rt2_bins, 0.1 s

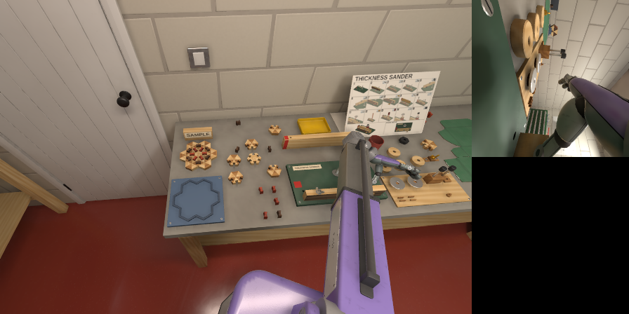R 656 -252 63, -75 -43 -50, 34 -90 27, 93, tips 14 -37 104, 21 130 99, 4 132 103, -13 132 99, -32 124 76. Base. Camera 29 197 831, 57 20 -80, 33 -94 0

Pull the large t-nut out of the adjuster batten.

0 128 128 127 128 128 128 0 128 128 128 128 128 128 128 128 128 128 128 128 128 128 128 128 128 128
